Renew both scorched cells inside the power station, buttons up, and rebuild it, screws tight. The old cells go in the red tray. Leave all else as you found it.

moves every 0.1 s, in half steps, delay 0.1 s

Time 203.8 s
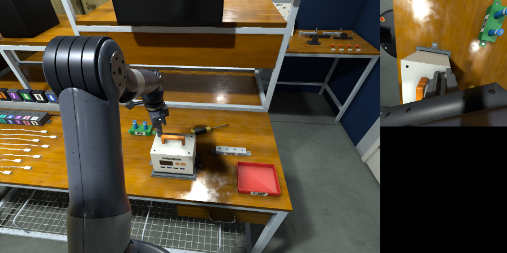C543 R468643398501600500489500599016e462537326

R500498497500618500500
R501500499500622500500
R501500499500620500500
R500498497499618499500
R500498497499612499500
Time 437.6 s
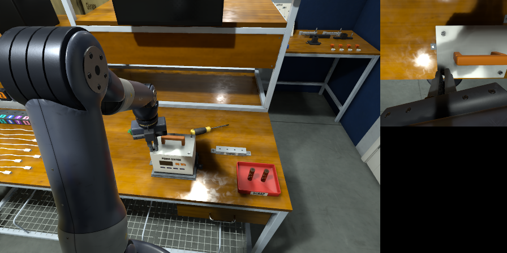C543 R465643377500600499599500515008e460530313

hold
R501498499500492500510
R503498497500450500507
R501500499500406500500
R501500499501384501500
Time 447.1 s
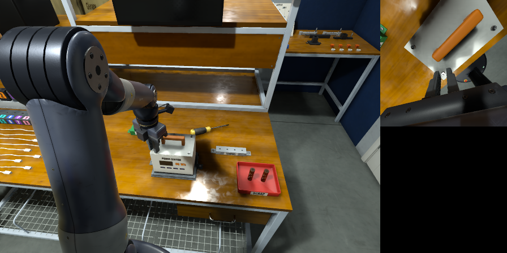C543 R466643377500600498587499451016e460530313

hold
R500500500500496500500
hold
R501500499500500500484
hold
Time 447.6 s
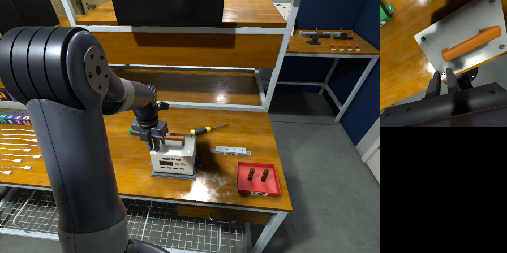C543 R466643377500600499595500470012e460530313

hold
R501498499
R501498499500508500500
R501498499500550500500
R501498499500594500500
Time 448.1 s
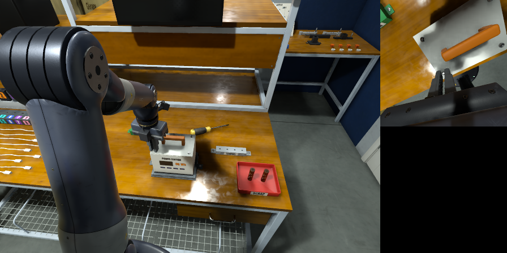C543 R466643377500600499590500456008e460530313

R501498499499616499500
R500498500500618497500
R500498500500622497500
R500500500500618500500
R501500499500622500500
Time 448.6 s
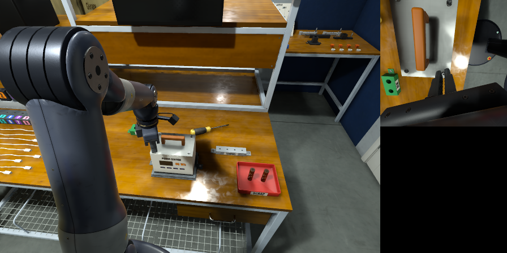C543 R465643377499600499501499400007e461530313

R501500499501620499500
R501500499501618499500
R500500500500620500500
R500500500500622500500
R500500500500620500500
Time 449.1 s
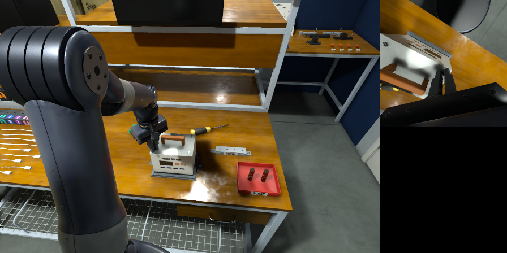C543 R465643377499600501416500446007e461530312

R503500500500620500500
R503500500500620500500
R503500500499618499500
R503500500500620497500
R503500500500620497500
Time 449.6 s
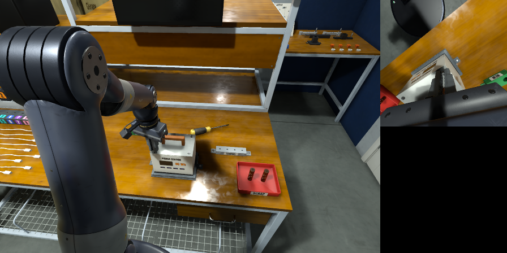C543 R465643377500600501421500561007e460530312

R503500500501620499500
R503500500501620499500
R503500500501622499500
R503500500500622500500
R504500498499618499500
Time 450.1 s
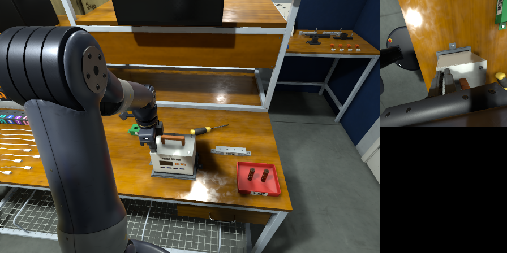C543 R465643377500600500521500598007e460530312

R504500498500620497500
R503500497500620497500
R503500497500618497500
R503500497499610499500
R501500499500568500500
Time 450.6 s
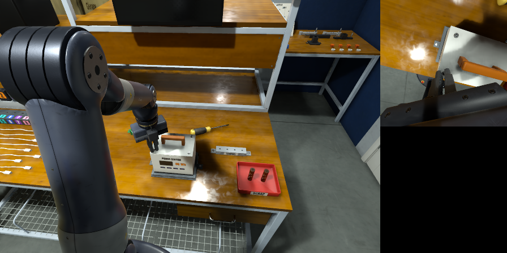C543 R465643377500600499597500525007e460530313

R501500499500524500500
hold
hold
R501500499500450500510
R501500499500400500508
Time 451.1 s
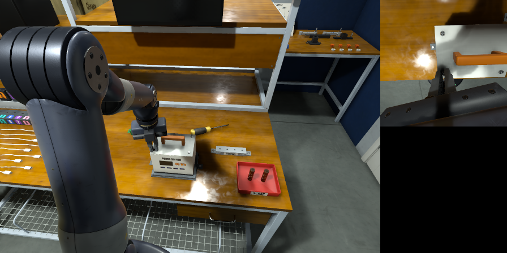C543 R465643377500600499598500520008e460530313

R501500499501382501500
R501498499501382501500
R501498499500380500500
R501500499500380500500
R501500499499380501500
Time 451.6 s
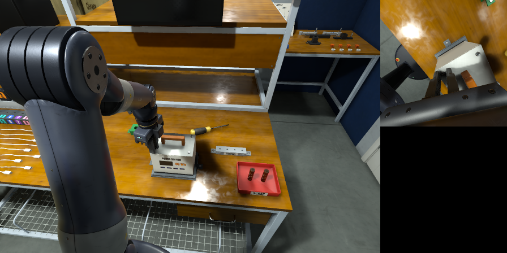C543 R466643377501600500516500599016e460530312

R501498499499380501500
R500498500501382501500
R501500499501382501500
R501500499499382501500
R500500500499382501500
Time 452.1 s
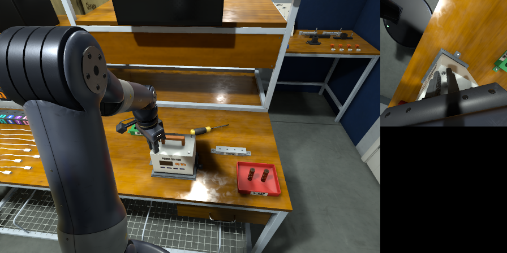C543 R466643377500600501418500558016e460530312

R500498500501380501500
R501498499501380501500
R501498499500378500500
R501500499500382500500
R500500497499380501500
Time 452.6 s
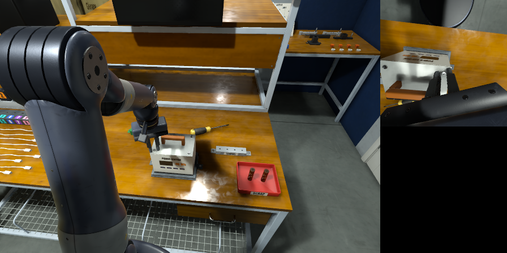C543 R466643377499600501413500451016e461530312

R500500497499382501500
R501500499501380501500
R501498499501382501500
R501498499500382500500
R501500499500380500500
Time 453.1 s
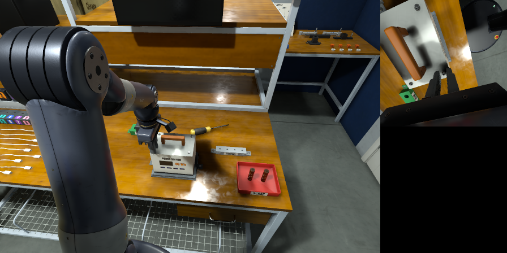C543 R466643377499600500494500400016e461530312

R501500499500380500500
R501498499500380503500
R500498497500378503500
R501500499501386501500
R501500499500432500500
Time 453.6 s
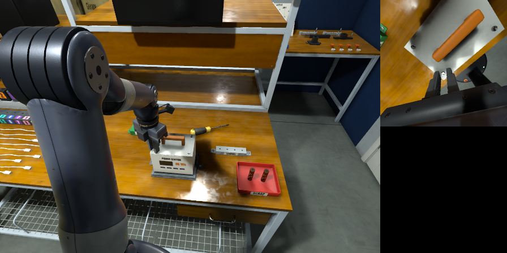C543 R466643377499600499587500451016e461530313

R501498499500476500500
R500498500
hold
R501500499500500500484
hold
hold
